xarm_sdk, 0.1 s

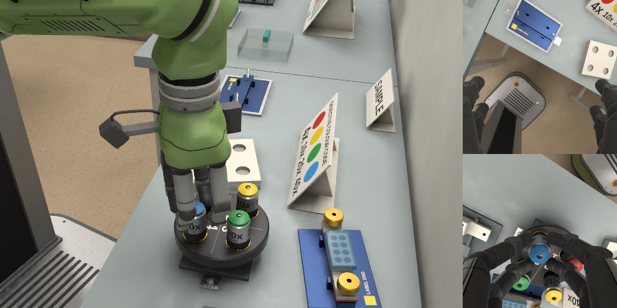R 589 -121 91, 0 0 -100, -74 68 0, 16, tips 18 -16 147, 18 16 147, -18 15 147, -18 -15 147. L 326 199 222, 22 0 -98, 69 -71 15, 126, tips 18 74 147, 18 -74 147, -18 -74 147, -18 74 147. Camera 827 -467 481, -39 70 -60, 87 49 2
right.set_servo_cartesian([589.1, -121.2, 90.8, 180.0, 0.0, -132.5])
right.set_gripper_position(106)
right.move_thumb(18.3, -15.9, 146.6)
right.move_index(18.4, 15.8, 146.5)
right.move_middle(-18.4, 15.4, 146.6)
right.move_ring(-18.4, -15.5, 146.6)
left.set_servo_cartesian([326.1, 198.9, 222.0, 171.2, -8.8, 45.4])
left.set_gripper_position(850)
left.move_thumb(18.4, 74.0, 146.6)
left.move_index(18.4, -74.1, 146.5)
left.move_middle(-18.4, -74.1, 146.5)
left.move_ring(-18.4, 74.1, 146.5)

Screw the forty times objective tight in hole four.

right.set_servo_cartesian([588.9, -121.8, 91.0, 179.9, 0.0, -103.0])
right.set_gripper_position(107)
right.move_thumb(18.0, -16.4, 146.8)
right.move_index(18.4, 15.7, 146.6)
right.move_middle(-18.4, 15.3, 146.6)
right.move_ring(-18.4, -16.0, 146.4)
left.set_servo_cartesian([325.9, 198.9, 222.1, 171.2, -8.9, 45.4])
